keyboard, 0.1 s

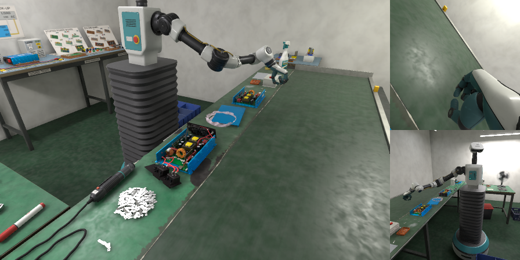R 522 433 1361, 5 99 -12, 99 -7 -13, 0, tips 18 37 106, 19 57 108, 6 43 74, -10 40 66, -21 39 60. Base. Camera 556, 0 48 88, 100 0 0

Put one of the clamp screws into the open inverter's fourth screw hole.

B 3 -5 3.2
